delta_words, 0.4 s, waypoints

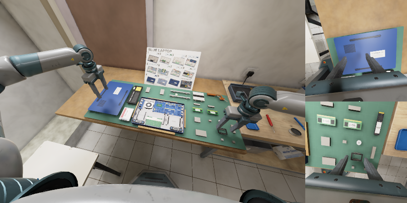R 416 544 265, 0 100 0, 98 0 -22, 64. L -340 482 501, 0 100 0, 22 0 98, 76. Base. Camera 601, 0 76 65, 100 0 0

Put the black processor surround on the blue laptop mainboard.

R right 2 down 27 near 1 tipaway 0 L right 1 B500500500
